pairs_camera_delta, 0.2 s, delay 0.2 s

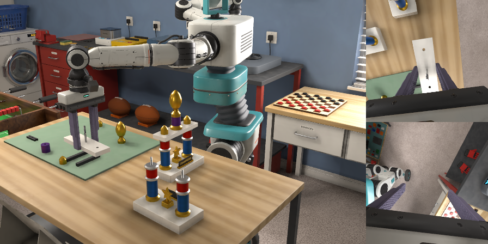R 280 -407 2231, 1 93 35, 40 -33 85, 128. L -292 61 1228, 1 93 36, -69 26 -67, 52. Base. Camera 1506, -1 -94 -35

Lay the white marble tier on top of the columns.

R: position x=+0 y=+0 z=+0 | L: position x=+77 y=-4 z=-66 rotation rx=-0.5 ry=-0.5 rz=-0.2 grip=-10
